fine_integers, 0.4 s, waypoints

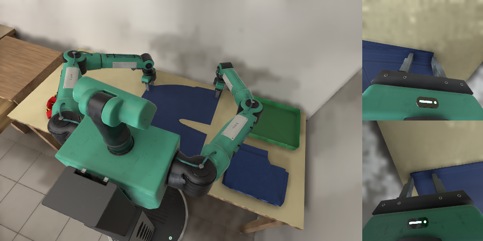R 772 -213 19, 0 0 -100, -100 -1 0, 50. L 661 227 18, 1 0 -100, 100 -1 1, 50. Base. Camera -143 -245 1006, 53 16 -84, 34 -94 4
77243,-21347,1936,22247,-22122,9,5023,66109,22729,1849,22249,22136,73,4976,0,0,0

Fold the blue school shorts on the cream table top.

77188,-21328,1396,22227,-22099,-54,5023,66106,22773,1327,22204,22081,-8,4975,32,52,-6
